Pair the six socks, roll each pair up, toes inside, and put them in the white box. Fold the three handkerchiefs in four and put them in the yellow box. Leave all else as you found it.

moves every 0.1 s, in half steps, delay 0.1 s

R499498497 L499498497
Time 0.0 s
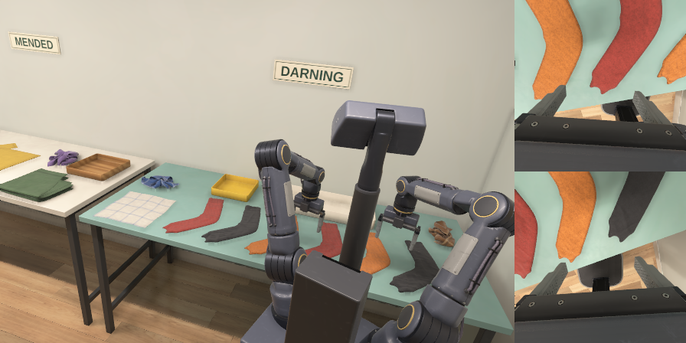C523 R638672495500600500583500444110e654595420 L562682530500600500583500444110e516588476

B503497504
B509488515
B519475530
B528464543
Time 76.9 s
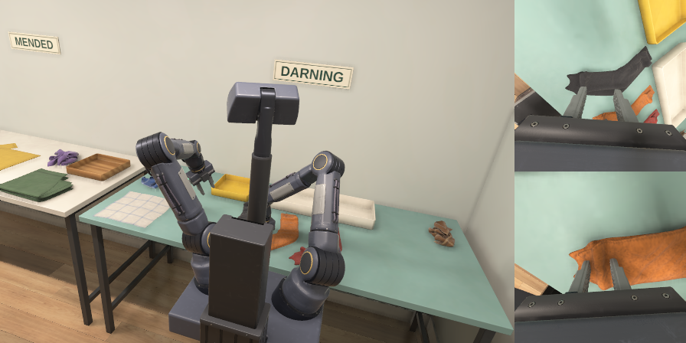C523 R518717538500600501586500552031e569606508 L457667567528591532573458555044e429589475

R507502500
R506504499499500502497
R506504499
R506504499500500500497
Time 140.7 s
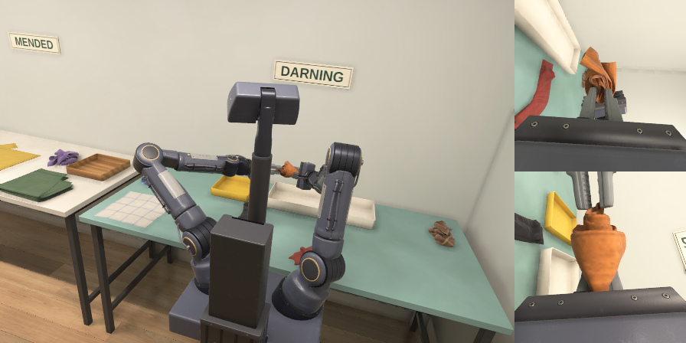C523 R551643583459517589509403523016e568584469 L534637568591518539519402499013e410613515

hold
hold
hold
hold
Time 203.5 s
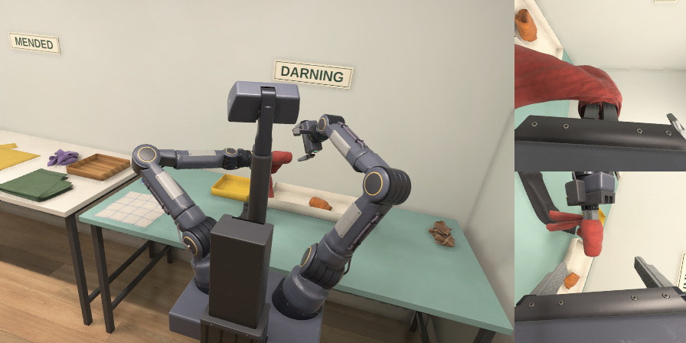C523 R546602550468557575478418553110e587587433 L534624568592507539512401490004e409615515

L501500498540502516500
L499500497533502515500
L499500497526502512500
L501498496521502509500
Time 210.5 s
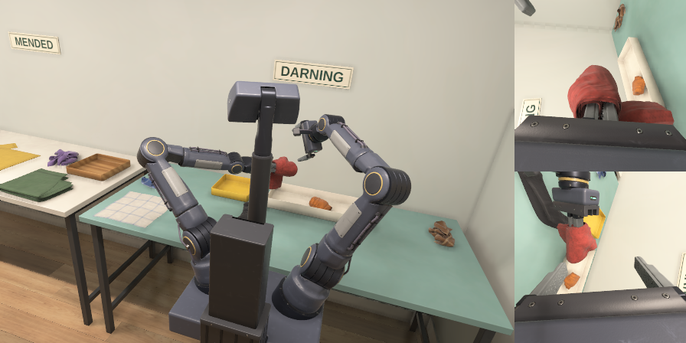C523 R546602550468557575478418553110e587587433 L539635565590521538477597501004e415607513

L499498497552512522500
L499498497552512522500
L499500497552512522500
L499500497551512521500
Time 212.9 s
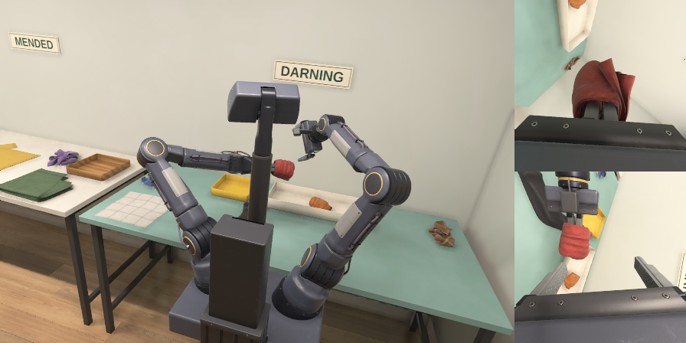C523 R546602550468557575478418553110e587587433 L538635565590521538497416554004e415607513

L501500498552512522500
L501500498552512522500
L499498497552512522500
L499498497551512521500
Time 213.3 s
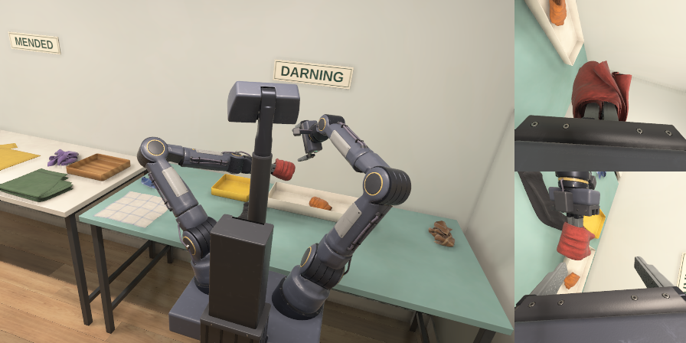C523 R546602550468557575478418553110e587587433 L538635565590521538515403518004e415606512

L499498497551512521500
L499498497549510520500
L499498497532506514500
hold
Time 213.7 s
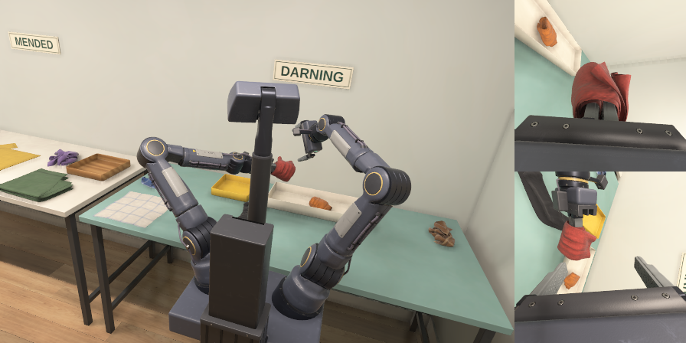C523 R546602550468557575478418553110e587587433 L538635565590521539529406482004e415606512

hold
hold
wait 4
Re512502503
hold
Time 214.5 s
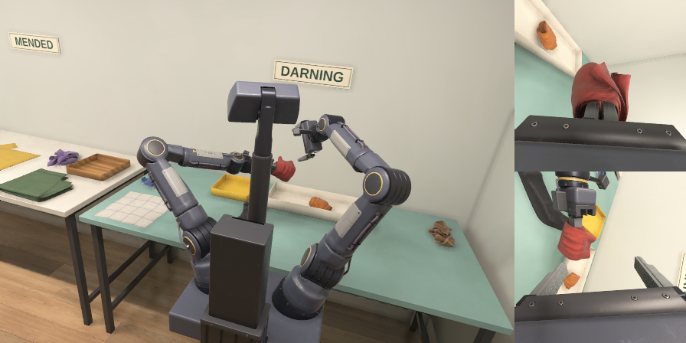C523 R546602550468557575478418553110e587587433 L538635565590521539530407481004e416606512

R499500497e511504505
Re511504505
hold
hold
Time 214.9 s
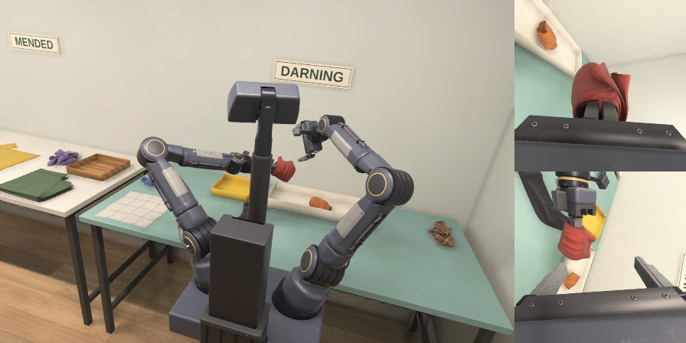C523 R546602550468557575478418553110e590587434 L538635565590521539530407481004e416606512

Re509504504
hold
Re513504506
hold
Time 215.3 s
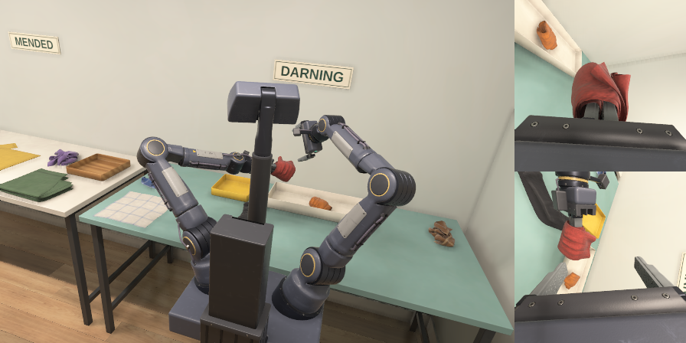C523 R546602550468557575478418553110e591588435 L538635565590521539530407481004e416606512

hold
Re509502504
hold
Re513504506
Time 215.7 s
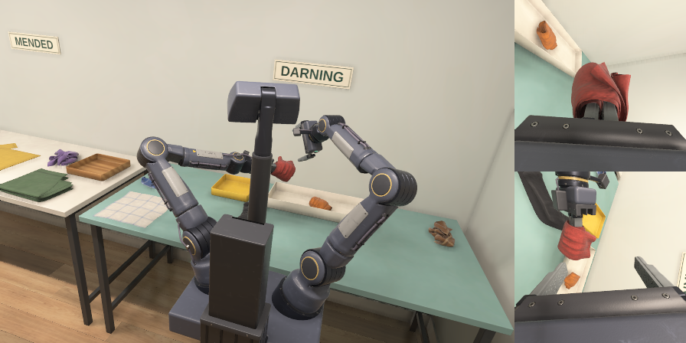C523 R546602550468557575478418553110e593588435 L538635565590521539530407481004e416606512

hold
Re513506506
hold
Re514506507
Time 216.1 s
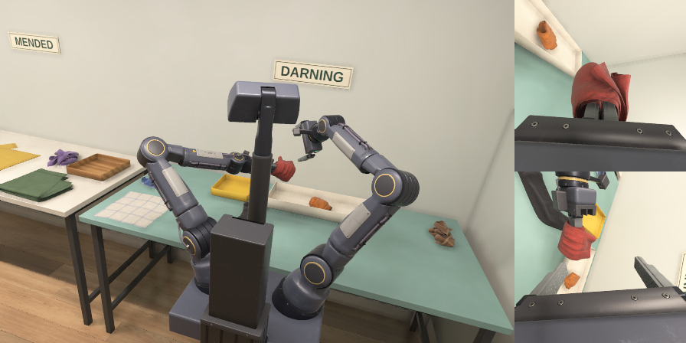C523 R546602550468557575478418553110e595589437 L538635565590521539530407481004e416606512

hold
Re520506510
Re521508511
Re522510514
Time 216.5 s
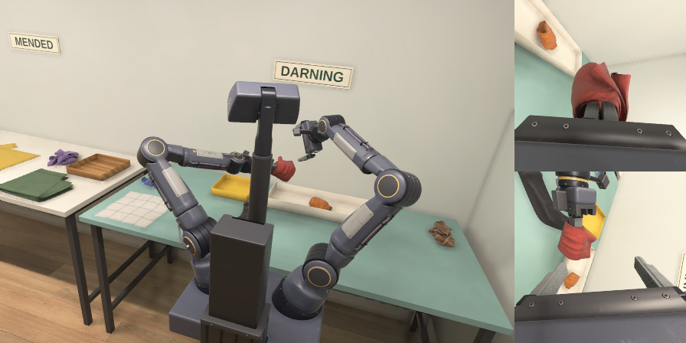C523 R546602550468557575478418553110e598590438 L538635565590521539530407481004e416606512

Re522510514
Re525510516
Re529514521
R501504496e532518521
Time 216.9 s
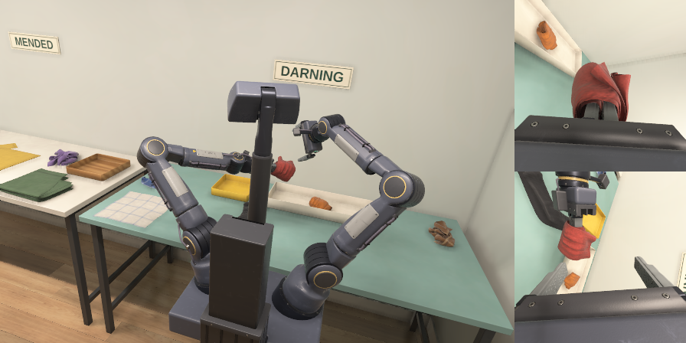C523 R546602550468557575478418553110e603592441 L538635565590521539530407481004e416606512

R506520494504500505500e534522506
R510538492506500509500e537524488
R511550490508500510500e536528481
R508550491510500511500e535528482
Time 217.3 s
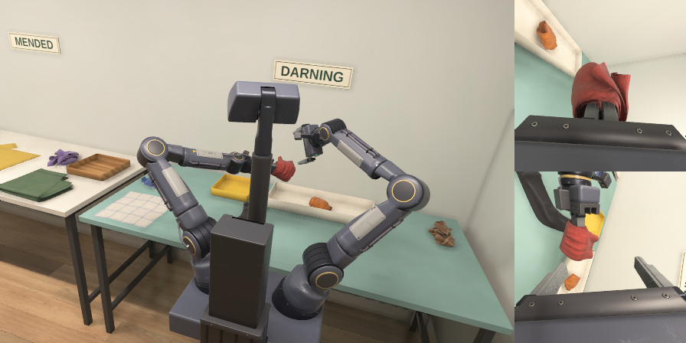C523 R547606550466555577481416551110e610596443 L538635565590521539530407481004e415606512

R509550494510502511500e533528483
R508548495510502511500
R505550496508500513500
R505548496508500513500
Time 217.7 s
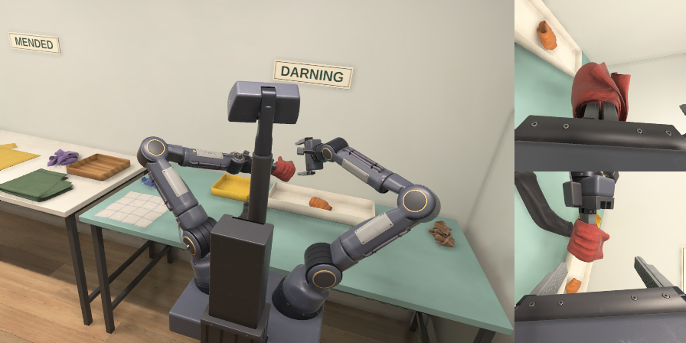C523 R549617549463547580488412546110e616602439 L538635565590521539530407481004e415606512

R506550499510502514500
R504548501512502515500
R503548502514502519500
R502544504514502519500
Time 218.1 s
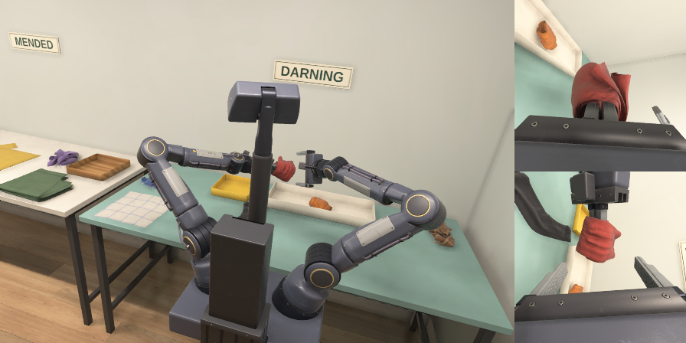C523 R550628549459536584498408539110e617604434 L538635565590521539530407481004e415606512

R497540512510500514500
R491534525506500509500
R483526537e406436541
R480520542
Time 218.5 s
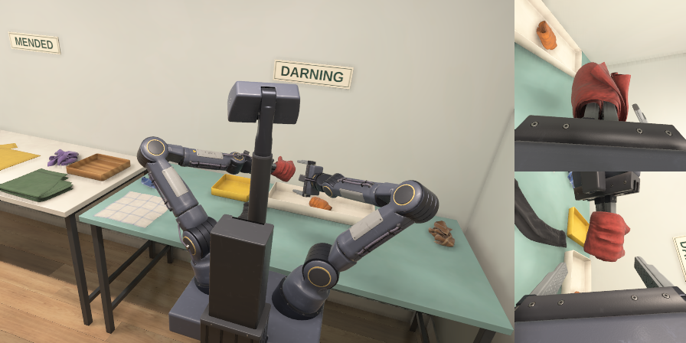C523 R550636552456526586508406532110e606595434 L538635565590521539530407481004e416606512

R476512544
R475506546
R474506547
R475506546
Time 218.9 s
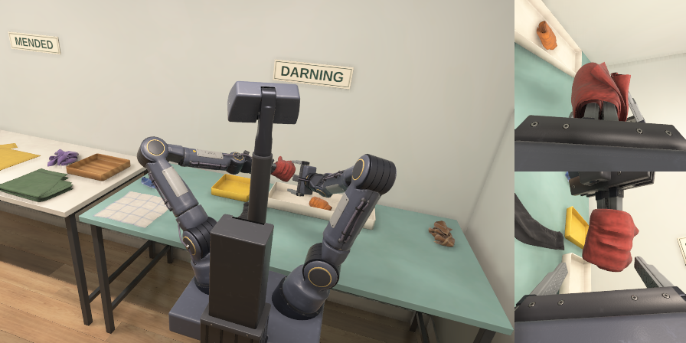C523 R545640562456526586508406532110e578583445 L538635565590521539530407481004e416606512

R473502545
R476500540
R487500523
R497498505
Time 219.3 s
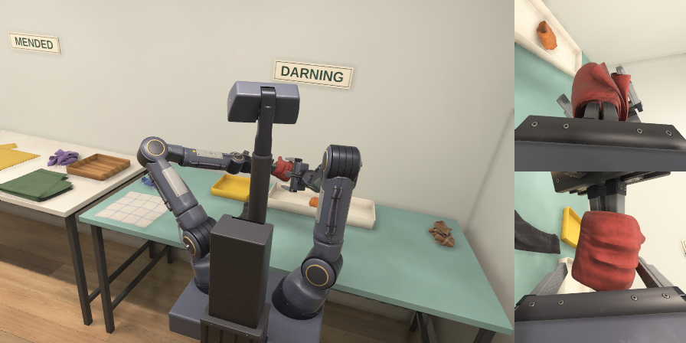C523 R539641571456526586508406532110e561581456 L538635565590521539530407481004e416606512

hold
hold
hold
R501496498500500500460
R502492501500500500460
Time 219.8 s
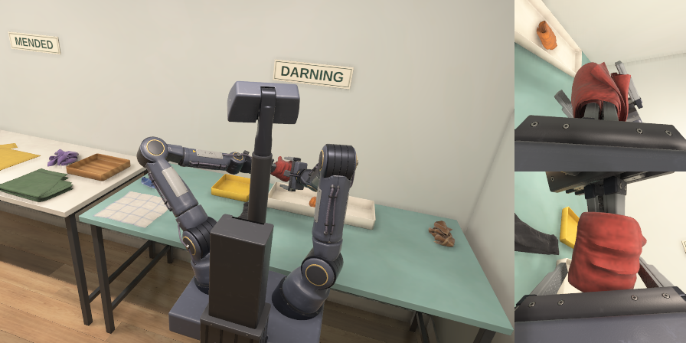C523 R539641572456525586508406532110e560581457 L538635565590521539530407481004e415606512

R502490501502500501460
R502490501502500501460e496500499
R500490500500500500460e497500498
R500490500500500500490
